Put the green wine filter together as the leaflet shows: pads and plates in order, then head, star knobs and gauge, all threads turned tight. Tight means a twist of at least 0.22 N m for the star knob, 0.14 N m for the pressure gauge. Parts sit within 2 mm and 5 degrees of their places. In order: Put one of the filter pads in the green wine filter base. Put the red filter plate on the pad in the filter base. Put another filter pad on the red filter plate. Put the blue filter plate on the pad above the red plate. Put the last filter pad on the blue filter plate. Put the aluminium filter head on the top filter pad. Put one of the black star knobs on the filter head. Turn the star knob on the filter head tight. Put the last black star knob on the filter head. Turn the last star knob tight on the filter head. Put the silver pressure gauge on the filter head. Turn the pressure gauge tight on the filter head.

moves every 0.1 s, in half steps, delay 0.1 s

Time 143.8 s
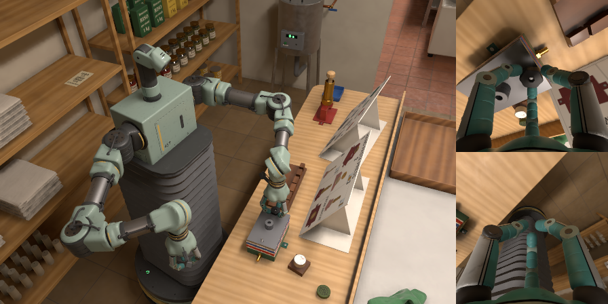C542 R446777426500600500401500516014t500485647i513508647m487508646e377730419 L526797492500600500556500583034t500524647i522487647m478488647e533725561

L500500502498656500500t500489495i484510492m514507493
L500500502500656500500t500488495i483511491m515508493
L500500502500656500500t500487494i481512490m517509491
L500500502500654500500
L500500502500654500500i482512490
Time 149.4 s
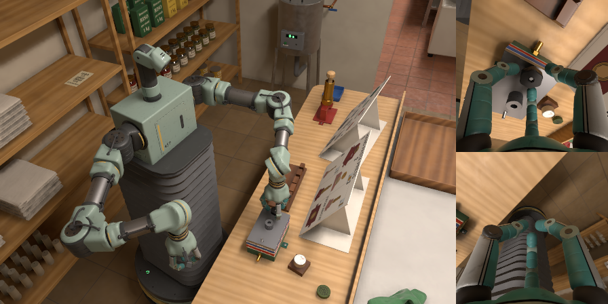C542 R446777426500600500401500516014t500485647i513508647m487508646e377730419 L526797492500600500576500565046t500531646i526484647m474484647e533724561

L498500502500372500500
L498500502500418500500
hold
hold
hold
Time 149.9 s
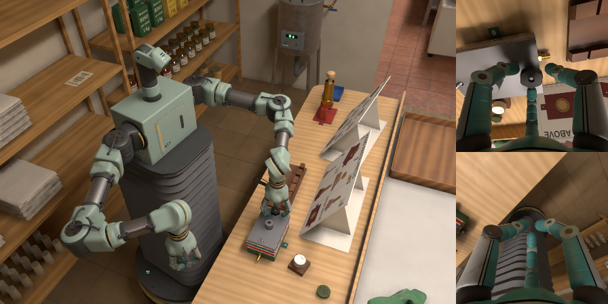C542 R446777426500600500401500516014t500485647i513508647m487508646e377730419 L526797492500600500508500600046t500531646i526484647m474484647e533728561

hold
Lt500496500i496502500m504503500
L500500502500510500500t500489500i490506500m510507500
L500500502500552500500t500489500i490506500m510506500
L500500502500598500500t500498499i497502498m504502498
L500502502498634500500t500491494i485510491m515507491
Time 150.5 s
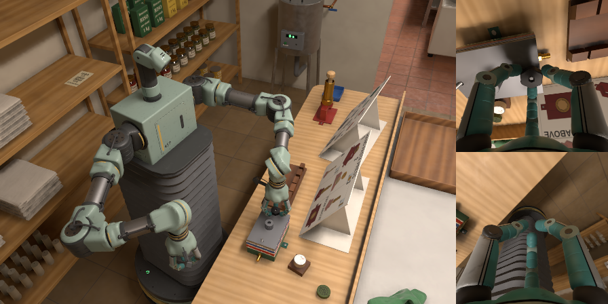C542 R446777426500600500401500516014t500485647i513508647m487508646e377730419 L526797492500600500514500599034t500525647i522486648m479488648e533727561

L500502504500650500500t500481490i474516483m525513484
L500500504500654500500t500482492i476515486m524513486
L500498504500656500500t500481491i474517483m526514484
L500498504500656500500t500479489i471520480m529515481
L500498504500656500500t500476487i469522477m532516478
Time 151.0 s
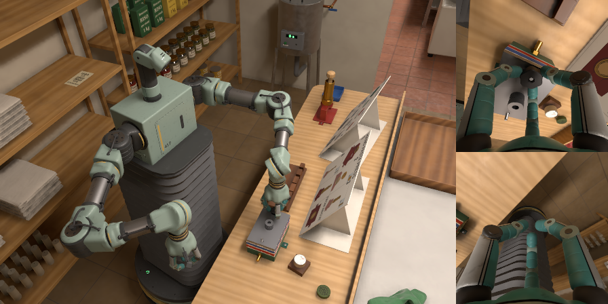C542 R446777426500600500401500516014t500485647i513508647m487508646e377730419 L526797492500600500591500542032t500523645i520486646m479490646e533723560

L500498504500656500500m533515478
L500498504500656500500
L500498504500656500500
L502498504500656500500
L502498504500656500500
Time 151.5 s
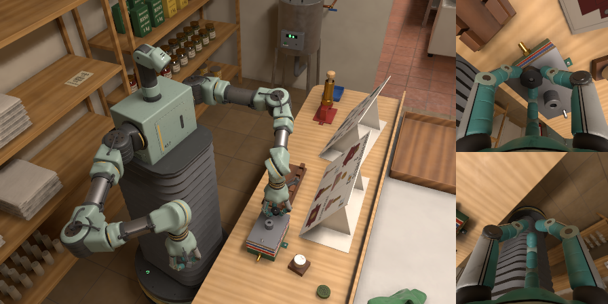C542 R446777426500600500401500516014t500485647i513508647m487508646e377730419 L526797492500600500579500439031t500523645i520486646m480490645e532719559

L502498504500656500500i470523478m533514479
L502498504500656500500
L504498504500656500500
L504498504500656500500
L504498504500656500500
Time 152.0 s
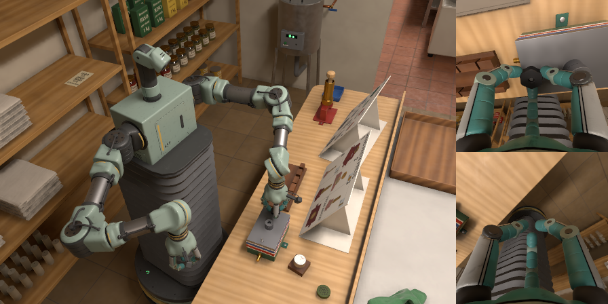C542 R446777426500600500401500516014t500485647i513508647m487508646e377730419 L525797492500600501483501401031t500523645i520486646m480490645e531715558

L504498502500656500500i470523477m533513478
L504498502500656500500
L504498502500658500500
L502498502500658500500i471524478m534511479
L502498502500658500500
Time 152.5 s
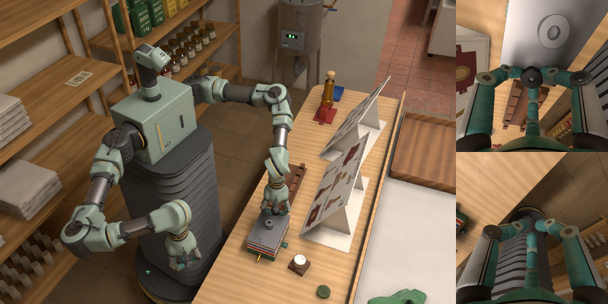C542 R446777426500600500401500516014t500485647i513508647m487508646e377730419 L526797492500600501405500469031t500523645i520486645m479491645e531713557

L502498502500650500500i474527478m536508478
L502496502500610500500
Li476531478m537504479
L502496502500526500500i477532477m538502479
Li478534477m538501479
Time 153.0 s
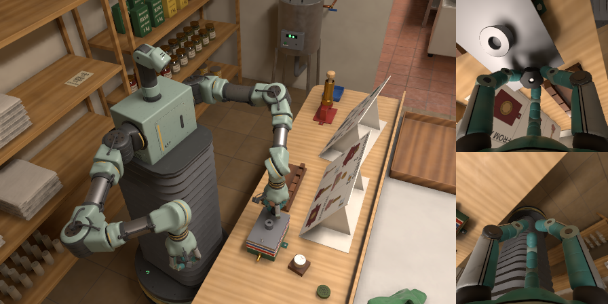C542 R446777426500600500401500516014t500485647i513508647m487508646e377730419 L526798492500600501416500554031t500523645i515482645m477496645e530712557

Li479535477m537499480
hold
Lt499476487i479536477m536497481
Lt499476487i479537477m536497481
L498496500498504500500t499476487i479538476m535496481
L498498498498528500500
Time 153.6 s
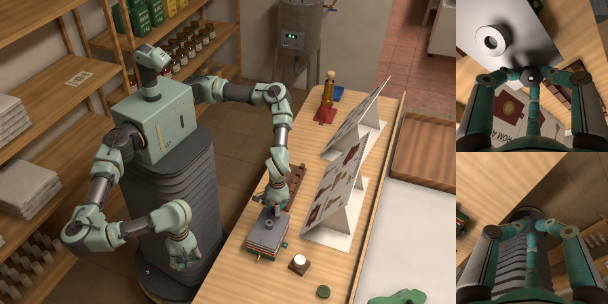C542 R446777426500600500401500516014t500485647i513508647m487508646e378730419 L526798493500600501417500556029t500523645i517482645m481494645e530711557

L496498498498566500500t499475487i479538476m534497482
L496498498500582500500t499475486i480539475
L494498497500564500500t499475486m533495483
hold
Lt499475486m533493483
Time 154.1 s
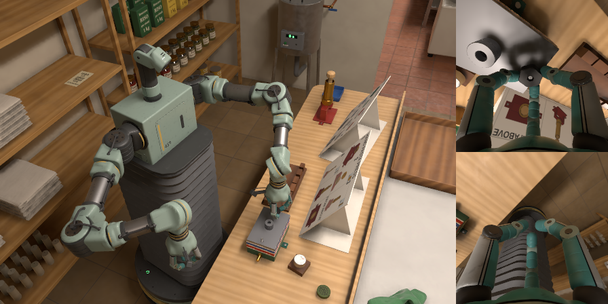C542 R447777426500600500401500516014t500485647i513508647m487508646e377730419 L527798493500600501441500581029t500523645i515479645m482495644e530711557

Lt499476487m534492483
hold
Lt499480491i480533480m523501488
Lt500493497i492509496m505506497
Lt500499500i503498501m487512504
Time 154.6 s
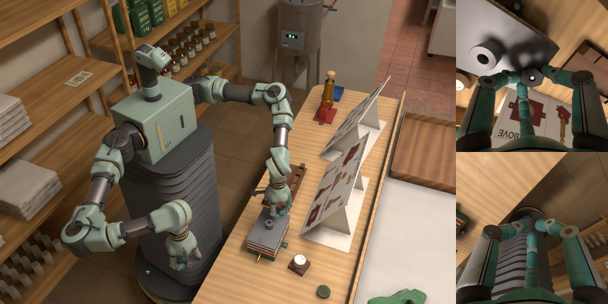C542 R446777426500600500401500516014t500485647i513508647m487508646e377730419 L527798492500600500444500583030t500526645i511481644m499479640e530711557

Lt500499499i506497501m485511504
Lt500500499i507496501m486509503
L499502508500500500500t500501499i506496501m487508502
Lt500512500i514497501m480500501
Lt500520501i520497502m474492501
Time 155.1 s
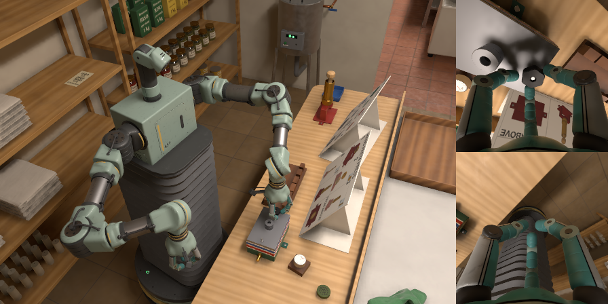C542 R446777426500600500401500516014t500485647i513508647m487508646e377730419 L526797492500600500445500584039t500529645i518477645m480485645e530711557

Lt500515501i518499501m479491501
Li514499501m490494501
Li513498500m499498500
Li514498500
L492496499i515498500
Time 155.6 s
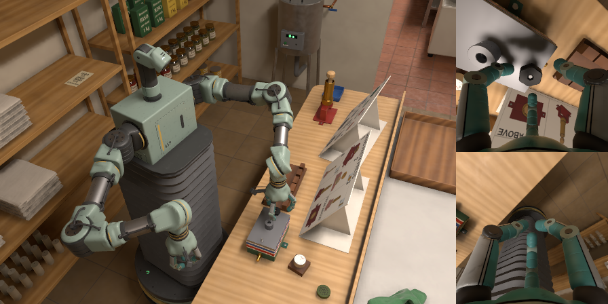C542 R447777426500600500401500516014t500485647i513508647m487508646e378730419 L527797493500600500445500583071t500546646i531477646m459477646e530711557

L492474497i516498500
L494450499500498500500i516499500
L503436512500480500500i514498500
L515436532500454500500
L532442558500414500500i497500500
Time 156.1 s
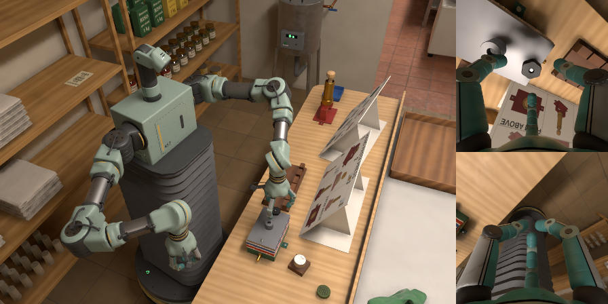C542 R446777426500600500401500516014t500485647i513508647m487508646e377730419 L526790493500600500441500581081t500546646i548476646m460477646e530707558

L544448579500382500500i492501500
L556452595500358500500i491501500
L559460607500348500500
L562464611500344500500
L562466613500342500500
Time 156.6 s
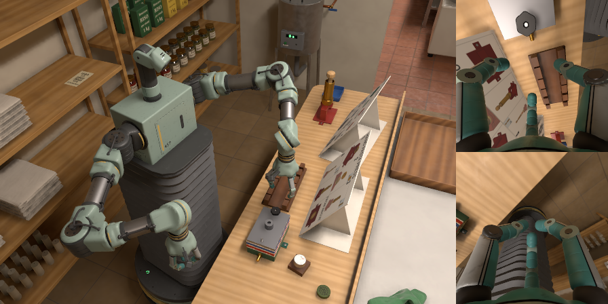C542 R446777426500600500401500516014t500485647i513508647m487508646e377730419 L536780509500600500400500508076t500546646i540477646m460477646e534700575

L562466613500342500500
L562466613500342500500
L562466611500342500500e499486600
L564466612500342500500
L562466611500344500500
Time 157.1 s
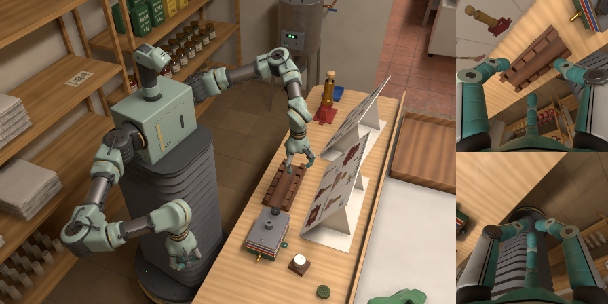C542 R446777426500600500401500516014t500485647i513508647m487508646e377730419 L550772532501600500448500414076t500546646i540477646m460477646e537697597

L562468611500346500500
L554472598500362500500
L546476581500386500500
L528484553500426500500
L513492528502462500500
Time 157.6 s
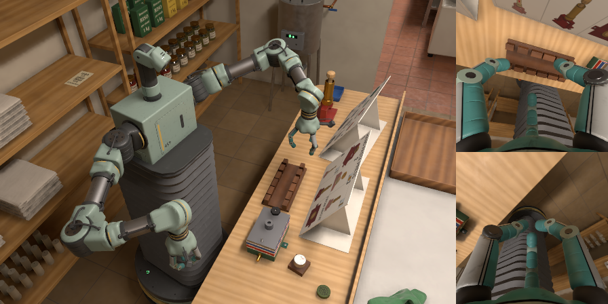C542 R446777426500600500401500516014t500485647i513508647m487508646e377730419 L562766552500600499542499409076t500546646i540477646m460477646e535696615

hold
hold
L498500500500500500500
hold
hold
hold
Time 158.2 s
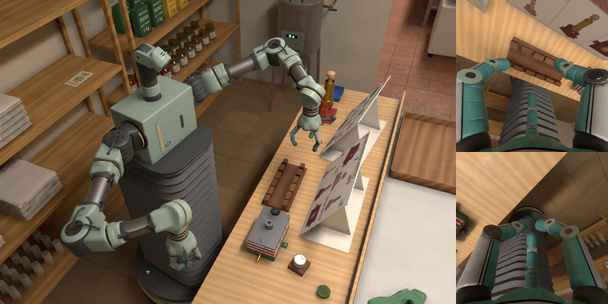C542 R446777426500600500401500516014t500485647i513508647m487508646e377730419 L563766554500600500551500414076t500546646i540477646m460477646e535696617

B499504499
B496510497
B494517494
B491524491
B489532489
B486539486
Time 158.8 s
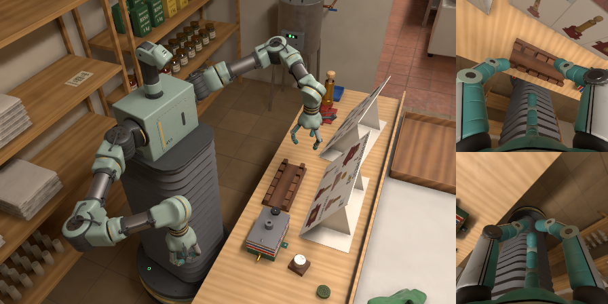C542 R446777433500600500402500518014t500485647i513508647m487508646e377730430 L564766558500600500549500413076t500546646i540477646m460477646e539696624

L501502506 B484545484
B482550482
B480556481
B479560479
B478564477
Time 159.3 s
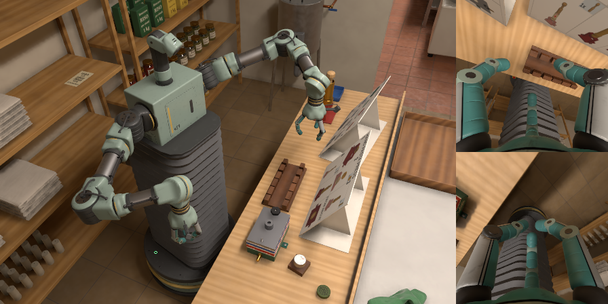C542 R446777453500600500403500523014t500485647i513508647m487508646e377730452 L571766572500600500545500410076t500546646i540477646m460477646e548697638

B477567476
B476570476
B475572475
B475573474
B475573474
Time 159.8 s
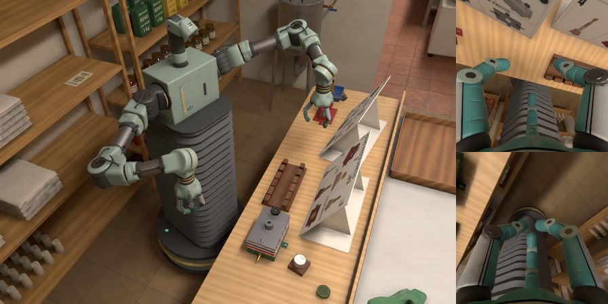C542 R448777485500600500405500531014t500485647i513508647m487508646e379730490 L583766594500600500537500407076t500546646i540477646m460477646e565697661

B475572475
B475571475
B476569476
B477566477
B479562479
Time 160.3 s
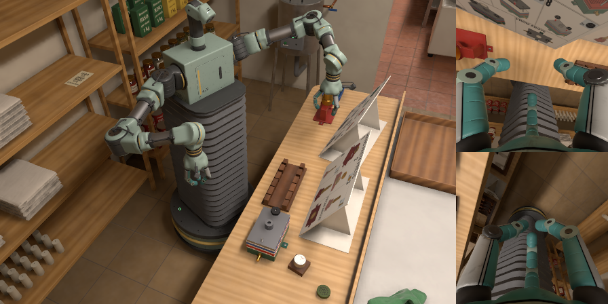C542 R453777519500600500408500540014t500485647i513508647m487508646e385730530 L597766615500600500528500404076t500546646i540477646m460477646e585697683

B480557480
B482552481
B483547483
B485541486
B488534488
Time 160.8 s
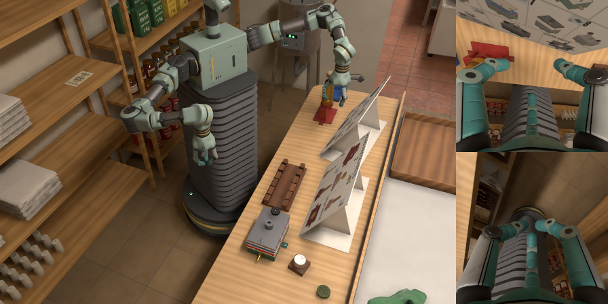C542 R459777545500600500411500546014t500485647i513508647m487508646e391730560 L610766630500600500522500402076t500546646i540477646m460477646e602697699

B490527490
B493520493
B495513496
hold
hold
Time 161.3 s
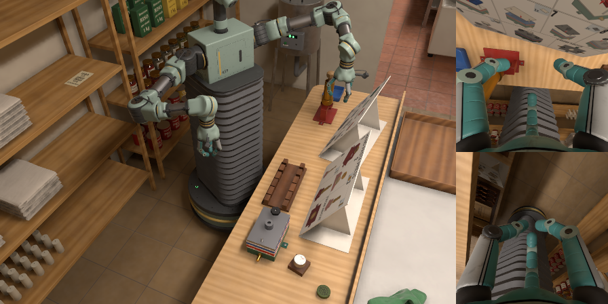C542 R463777557500600500413500549014t500485647i513508647m487508646e395730574 L616766637500600500519500402076t500546646i540477646m460477646e611697707

hold
hold
hold
hold
L507470509
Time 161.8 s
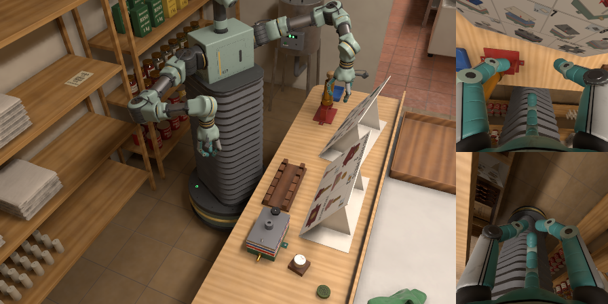C542 R462777557500600500413500549014t500485647i513508647m487508646e395730574 L615766637500600500518500402076t500546646i540477646m460477646e611697707

L516436518
L538402538
L560392561
L586412584e496480560
L602444599e503504567
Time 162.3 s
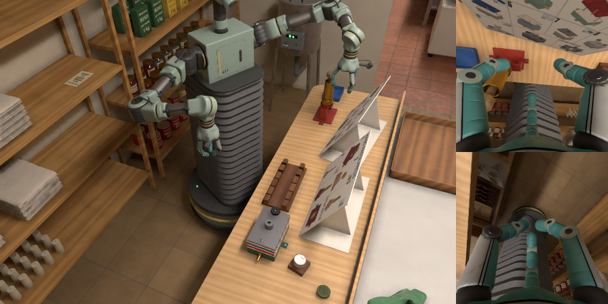C542 R462777557500600500413500549014t500485647i513508647m487508646e395730574 L620753642500600500519500402076t500546646i540477646m460477646e609691712

L613488611e511532570
L618520615e513544564
L620544618e514556558
L620554618e513558548
L618558617e510550535
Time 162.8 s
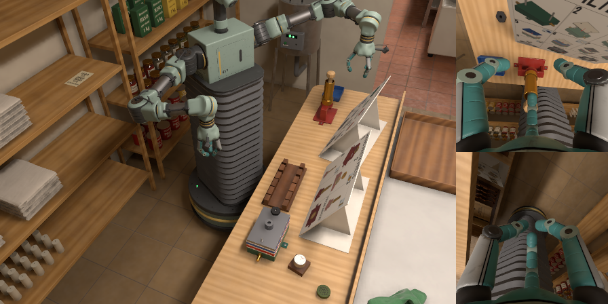C542 R463777557500600500413500549014t500485647i513508647m487508646e395730574 L643749663500600499518500402076t500546646i540477646m460477646e611696725

L616562615
L609574606
L597590591
L568614560
L539638526
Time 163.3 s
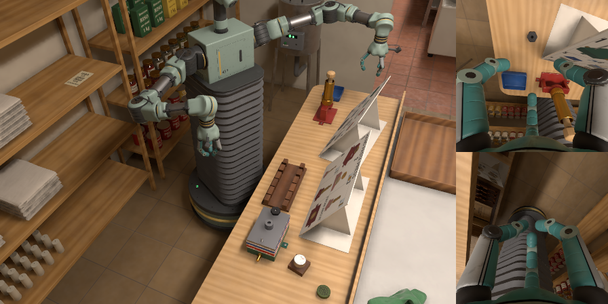C542 R463777557500600500413500549014t500485647i513508647m487508646e395730574 L667763684499600500519500402076t500546646i540477646m460477646e613706730

L513656495
L498664480
L491650475
L490626479
L491582487
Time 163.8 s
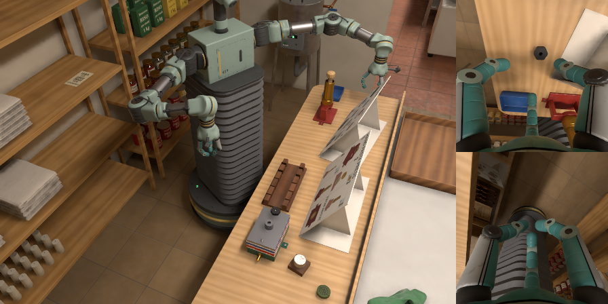C542 R463777557500600500413500549014t500485647i513508647m487508646e395730574 L671793685500600501518501402076t500546646i540477646m460477646e615720725

hold
hold
hold
hold
hold
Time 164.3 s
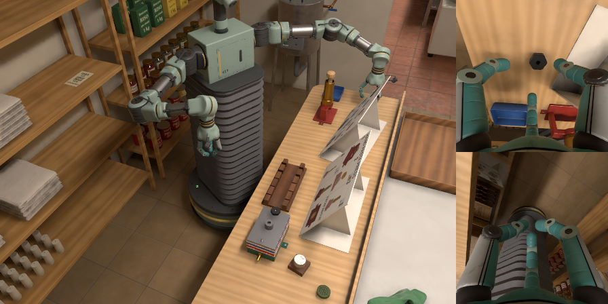C542 R463777557500600500413500549014t500485647i513508647m487508646e395730574 L670803684500600500519500402076t500546646i540477646m460477646e616725723

hold
hold
L498500500
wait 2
L497506494
L495514487500502500500
L496520483500504500500
L496522483
L497516490500504500500
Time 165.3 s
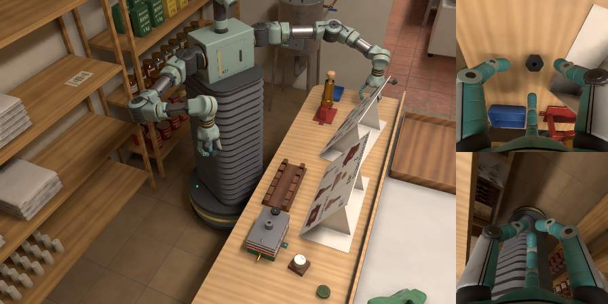C542 R463777557500600500413500549014t500485647i513508647m487508646e395730574 L670806681500600500517500401076t500546646i540477646m460477646e616727721

hold
L498502498
hold
hold
L498522500t500492500i493504500m507504500
L498542502t500488500i490506500m510506500
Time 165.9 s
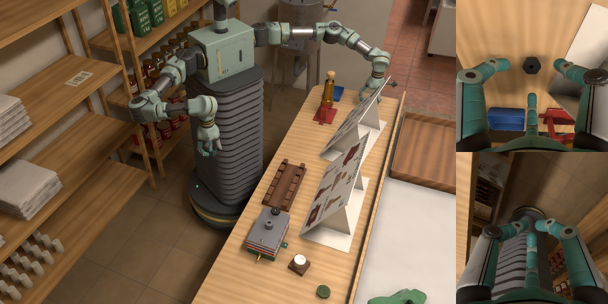C542 R463777557500600500413500549014t500485647i513508647m487508646e395730574 L670807680500600500516500401076t500546646i540477646m460477646e616727720

L498554502t500488500i490506500m510506500
L500550502t500488500i490506500m510506500
L500536502t500488500i490506500m510506500
L498524502t500488500i490506500m510506500
Lt500490500i490506500m510506500
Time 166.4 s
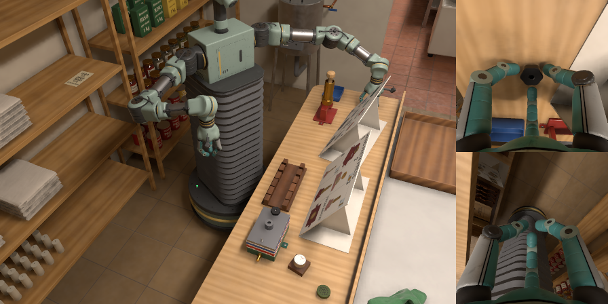C542 R463777557500600500413500549014t500485647i513508647m487508646e395730574 L670816680500600500516500401040t500526647i525486646m475486647e615732717

L498506502t500501500i499501500m501500500
Lt500495497i493504496m507504496
Lt500489494i485509492m515508492
Lt500483492i479511489m520511489
Li480511490
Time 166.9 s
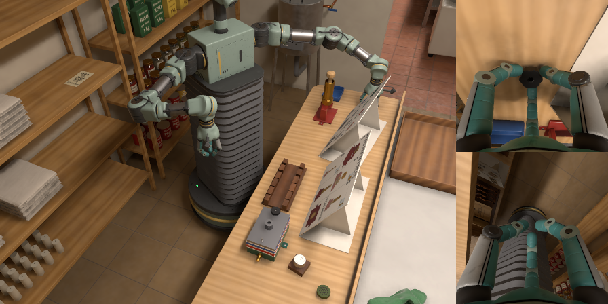C542 R463777557500600500413500549014t500485647i513508647m487508646e395730574 L670817680500600500516500401032t500522646i522488646m478488646e615733717

Lt500485494
Lt500486494m519510491
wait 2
L498482502
L500460502500498500500
L502434504500490500500
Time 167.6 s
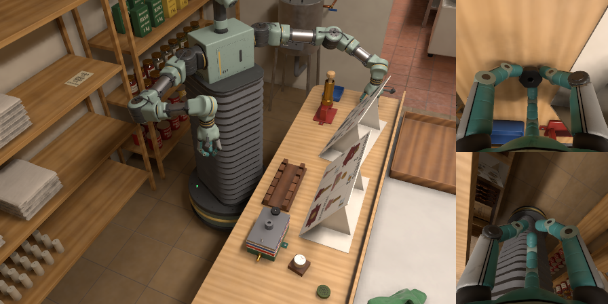C542 R463777557500600500413500549014t500485647i513508647m487508646e395730574 L670817680500600500516500401032t500522646i522488646m478489646e615733717

L501414508500480500500
L500386514500462500500
L500364516500446500500
L495346513500434500500m520509491
L485344506500426500500e493424527
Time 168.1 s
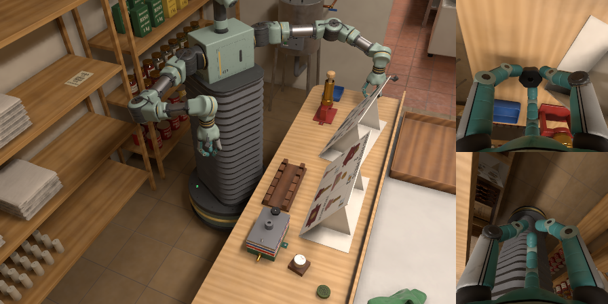C542 R463777557500600500413500549014t500485647i513508647m487508646e395730574 L671798682500600500533500406032t500522646i522488646m478489646e616723723

L465352486500422502500e487422523
L445366466500420502500e491432513
L422386439500416502500
L406406421502410500500
L393420408502404500500
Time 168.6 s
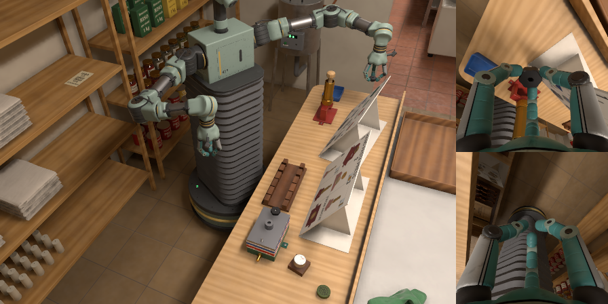C542 R463777557500600500413500549014t500485647i513508647m487508646e395730574 L664769678500600499577500436032t500522646i522488646m479488646e614709728

L388428403502400500500
L386432401500398502500
L384436401500396502500
L384440401500396502500
L384450401500394500500
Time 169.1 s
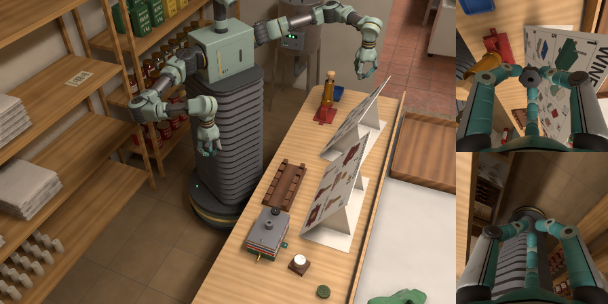C542 R463777557500600500413500549014t500485647i513508647m487508646e395730574 L642754659500600500600500499032t500522646i522488646m479488646e613702723

L386478403500396500500
L389510406500398500500
L397552410500402502500
L405582415498408502500e504548428
L412606424498414502500e504562430
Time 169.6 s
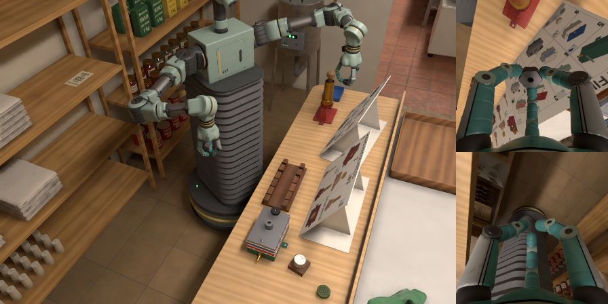C542 R462777557500600500413500549014t500485647i513508647m487508646e395730574 L619751639501600501576499565032t500522646i522488646m479488646e612700708

L417614431498420502500
L433608447498432500500
L454594463498444500500
L474564481498464500500
hold
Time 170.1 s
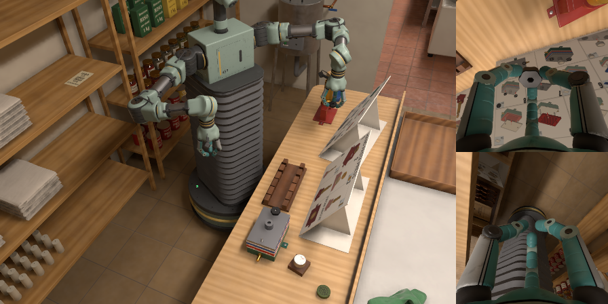C542 R462777557500600500413500549014t500485647i513508647m487508646e395730574 L603772626500600500532499595032t500522646i522488646m479488646e612713695

hold
Li479510490m520508491
hold
hold
hold
hold
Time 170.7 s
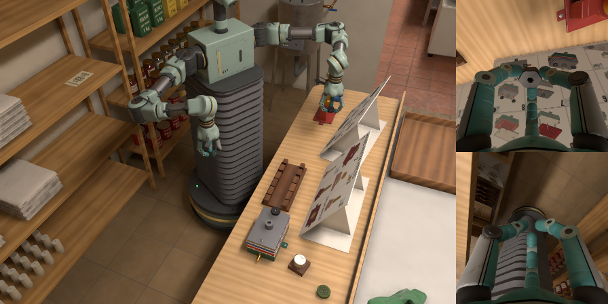C542 R462777557500600500413500549014t500485647i513508647m487508646e395730574 L602776625500600500525500597032t500521645i522487646m479488646e612716694

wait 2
B501499499
B505495498
L500502502 B510488495
B515482492
B520476489
B525470486
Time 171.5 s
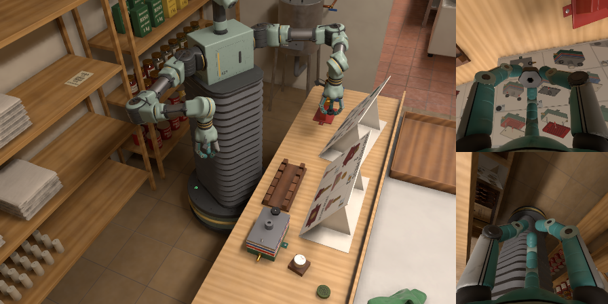C542 R460776552500600500413500550014t500485647i513508647m487508646e393730570 L600776618500600500526500597032t500521645i522487646m479488646e611716687

B530464484
B533459481
B537455480
B540451478
B543448476
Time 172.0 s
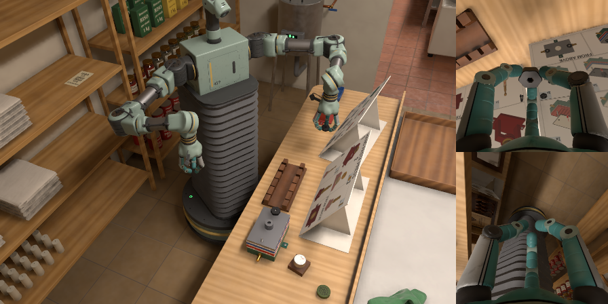C542 R444777530500600500416500555014t500485647i513508647m487508646e378730552 L588776588500600500532500595032t500521645i522487646m479488646e603716656

B545445474
B547443474
B548441474
B548440473
B548441473
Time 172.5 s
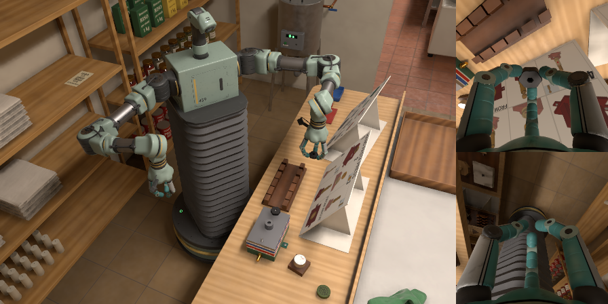C542 R418777499500600500422500562014t500485647i513508647m487508646e355730526 L567776543500600500540500592032t500521645i522487646m479488646e588716610

B547442474
B546443475
B544445475
B542449476
B539453478
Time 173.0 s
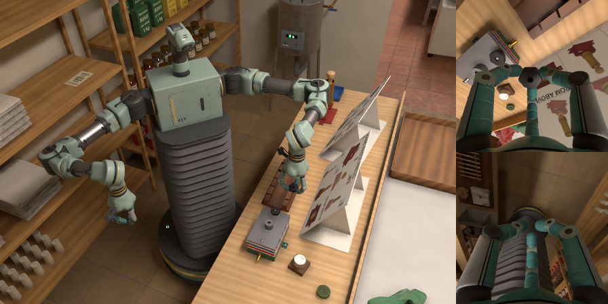C542 R389777468500600500428500569014t500485647i513508647m487508646e328730502 L541776499500600500548500588032t500521645i522487646m479488646e568716564

B536457481
B532461483
Li479511489m521508490 B528467485
B523473487
B518478490
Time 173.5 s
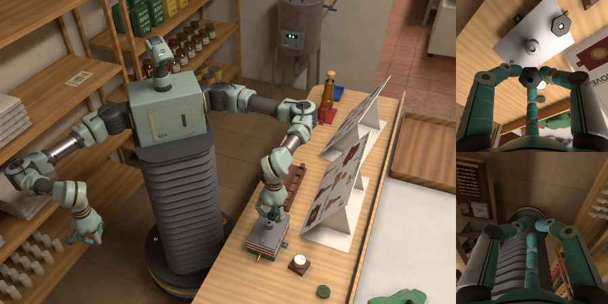C542 R365777448500600500432500574014t500485647i513508647m487508646e307730486 L519776469500600500554500584032t500521645i522487646m479488646e551716532

B513484493
B508491496
hold
hold
hold
